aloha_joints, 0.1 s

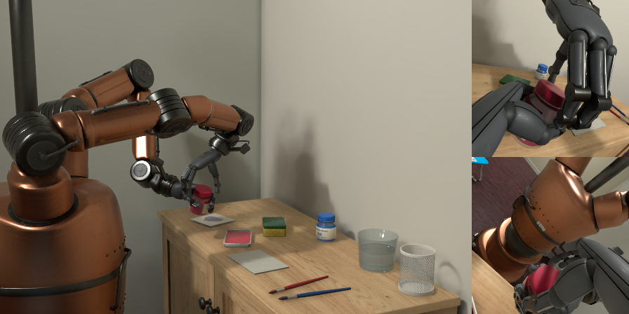R joints -28 88 32 39 152 -107 39, 395 168 152, -2 -3 -100, -95 -31 3, 68, tips 13 -3 104, 17 78 106, 3 78 105, -11 78 102. L joints 54 52 13 137 -61 -57 43, 395 165 114, 32 -87 -38, -94 -35 0, 24, tips 15 -25 102, 16 -65 105, 4 -58 103, -11 -64 101. Torso joints 143. Camera 352 -1654 618, 7 98 -20, 100 -7 0
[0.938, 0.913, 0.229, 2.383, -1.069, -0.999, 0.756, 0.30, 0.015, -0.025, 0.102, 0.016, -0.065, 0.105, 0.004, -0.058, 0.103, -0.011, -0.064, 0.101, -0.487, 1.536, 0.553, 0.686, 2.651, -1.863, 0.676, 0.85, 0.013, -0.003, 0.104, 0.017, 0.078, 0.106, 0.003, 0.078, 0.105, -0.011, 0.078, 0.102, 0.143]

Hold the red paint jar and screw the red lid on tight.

[0.938, 0.912, 0.229, 2.385, -1.067, -0.999, 0.755, 0.12, 0.017, -0.051, 0.092, 0.016, -0.054, 0.104, 0.005, -0.046, 0.098, -0.010, -0.063, 0.101, -0.487, 1.535, 0.553, 0.686, 2.651, -1.863, 0.676, 0.82, 0.013, 0.000, 0.104, 0.017, 0.079, 0.106, 0.003, 0.078, 0.105, -0.011, 0.079, 0.102, 0.143]
